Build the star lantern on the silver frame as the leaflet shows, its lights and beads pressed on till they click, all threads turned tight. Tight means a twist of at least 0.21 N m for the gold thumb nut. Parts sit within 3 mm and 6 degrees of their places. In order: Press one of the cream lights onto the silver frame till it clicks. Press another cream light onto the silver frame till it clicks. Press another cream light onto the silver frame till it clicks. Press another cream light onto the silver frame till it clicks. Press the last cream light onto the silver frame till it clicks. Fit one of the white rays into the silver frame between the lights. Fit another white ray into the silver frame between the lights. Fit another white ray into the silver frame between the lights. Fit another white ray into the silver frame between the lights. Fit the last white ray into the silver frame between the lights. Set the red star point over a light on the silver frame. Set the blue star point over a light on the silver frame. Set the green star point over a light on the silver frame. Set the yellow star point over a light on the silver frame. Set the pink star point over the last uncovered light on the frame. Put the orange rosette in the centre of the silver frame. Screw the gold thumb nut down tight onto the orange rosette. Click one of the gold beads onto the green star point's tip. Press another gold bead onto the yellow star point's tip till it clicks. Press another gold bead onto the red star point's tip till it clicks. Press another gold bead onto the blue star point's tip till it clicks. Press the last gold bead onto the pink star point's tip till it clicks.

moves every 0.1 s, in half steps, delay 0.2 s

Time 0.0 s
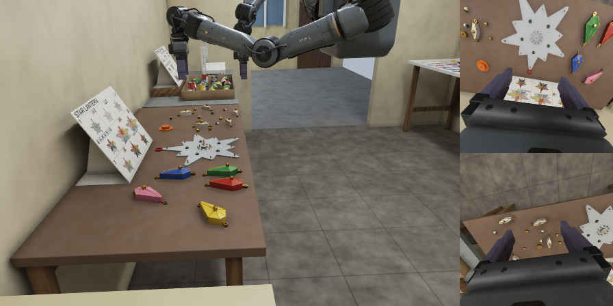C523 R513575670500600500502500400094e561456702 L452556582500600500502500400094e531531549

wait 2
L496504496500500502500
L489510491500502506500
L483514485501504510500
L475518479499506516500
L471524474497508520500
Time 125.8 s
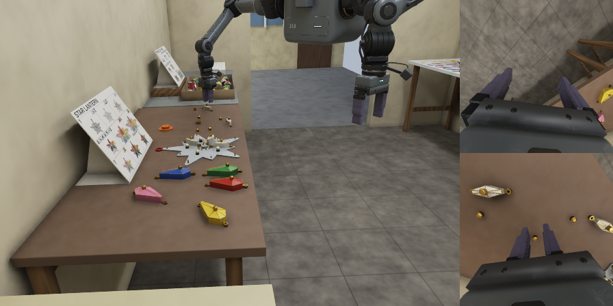C523 R464614712500600500577500436028e506492742 L599576490500600500419500441094e662469498

R481514609500516500500
R485518581500512502500
R492520550502508500500
R496512522502504500500
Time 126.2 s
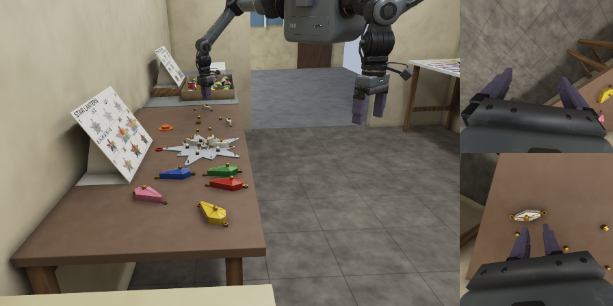C523 R460617739500600499567500426028e509490743 L599576490500600500419500441094e662469498

hold
hold
hold
hold
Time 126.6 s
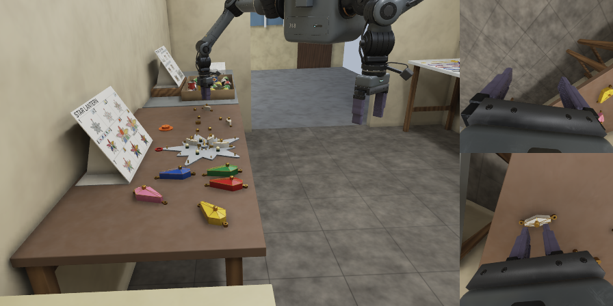C523 R459619742500600500565500424028e507491743 L599576490500600500419500441094e662469498

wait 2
R500510498
R502518498
R502530498
R500538500
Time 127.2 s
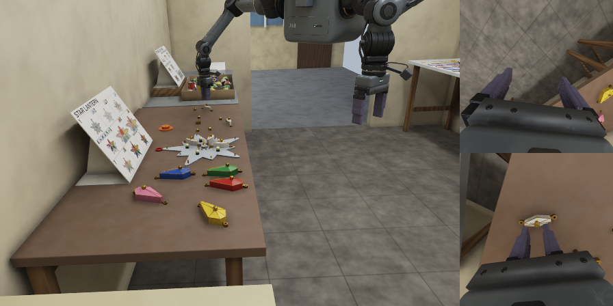C523 R459619741500600500565500424028e507491742 L599576490500600500419500441094e662469498

R500532498
R500520500
R500510500
R500502500
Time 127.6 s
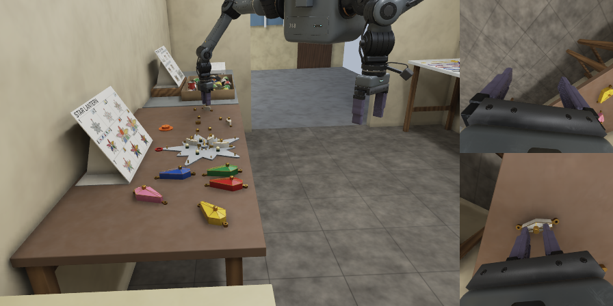C523 R459626741500600500566500424028e503494740 L599576489500600500419500441094e662469498

hold
R500500500500500500471
R500500500
hold
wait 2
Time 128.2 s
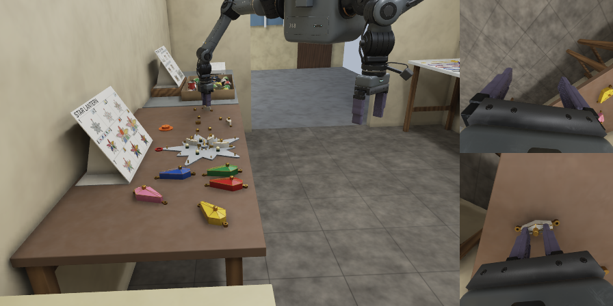C523 R460628741500600500565500424028e502495739 L599576489500600500419500441094e662469498

hold
hold
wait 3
R500486500
R500468498
